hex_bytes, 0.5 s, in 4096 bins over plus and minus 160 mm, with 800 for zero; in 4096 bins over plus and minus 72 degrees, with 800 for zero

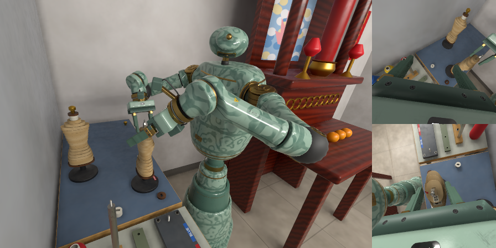R -148 375 736, 24 89 -40, -86 0 -51, 54. L -98 248 463, -73 64 25, 32 -1 95, 99. Base. Camera 1485, 3 42 91, 100 -8 0

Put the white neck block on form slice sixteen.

75B80D6AB80080080081B7038EA9198517AA7C4765800800800
